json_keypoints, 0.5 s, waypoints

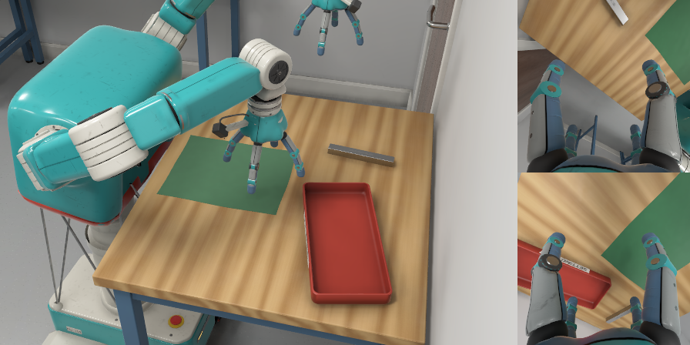R 473 -172 138, 0 0 -100, 0 100 0, 126, tips 0 -73 123, 72 0 123, 0 72 123, -72 0 123. L 504 222 219, 0 0 -100, 0 -100 0, 126, tips 0 73 123, 73 0 123, 0 -73 123, -73 0 123. Camera 730 -1033 856, -23 74 -64, 95 30 1
{"right": {"points": [473.0, -171.9, 257.6, 472.8, -244.9, 137.6, 472.8, -98.8, 137.6], "thumb": [0.0, -72.5, 123.2], "index": [72.3, 0.0, 123.3], "middle": [0.0, 72.3, 123.3], "ring": [-72.3, 0.0, 123.3]}, "left": {"points": [504.5, 221.9, 338.6, 504.4, 148.9, 218.6, 504.4, 295.0, 218.6], "thumb": [0.0, 72.7, 123.1], "index": [72.8, 0.0, 123.1], "middle": [0.0, -72.8, 123.1], "ring": [-72.8, 0.0, 123.1]}}

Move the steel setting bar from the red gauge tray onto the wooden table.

{"right": {"points": [473.1, -172.2, 257.1, 472.8, -245.2, 137.1, 472.9, -99.1, 137.1]}, "left": {"points": [526.4, 194.9, 309.5, 535.9, 133.1, 189.3, 518.4, 257.4, 189.6], "thumb": [0.0, 58.9, 123.5], "index": [58.8, 0.0, 123.5], "middle": [0.0, -58.8, 123.5], "ring": [-58.8, 0.0, 123.5]}}
